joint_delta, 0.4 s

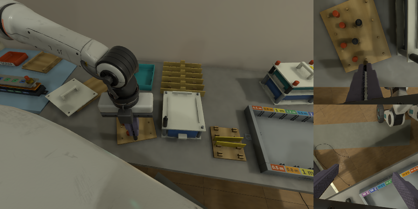R joints 139 88 -116 116 -78 109 -132, 329 -425 218, 0 0 -100, 30 95 0, 128. L joints 108 57 -118 138 -93 75 108, 302 212 62, 0 1 -100, 47 -88 0, 6. Torso joints 332. Base. Head 29 52. Camera 136 36 494, 54 30 -78, 48 -88 0

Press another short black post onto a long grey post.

L525504523503541521492494 B500500500
